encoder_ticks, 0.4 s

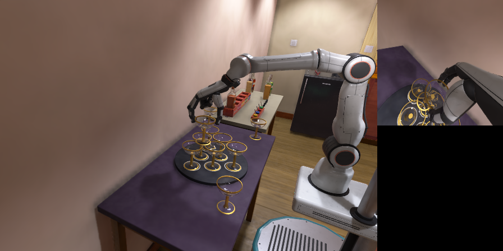R joints -14 2 97 -11 51 -17, 633 168 257, -1 0 -100, 96 28 -1, 89, tips 21 13 177, 34 123 178, 8 122 177, -14 61 80, -31 59 72. Torso joints 346. Base. Camera 245 1079 674, 42 -81 -42, -87 -48 5
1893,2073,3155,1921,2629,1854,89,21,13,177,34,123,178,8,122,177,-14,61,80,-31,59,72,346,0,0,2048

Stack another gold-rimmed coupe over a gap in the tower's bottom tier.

1893,2074,3164,1924,2618,1857,74,22,21,177,33,118,178,8,118,177,-14,61,80,-31,59,72,346,0,0,2048
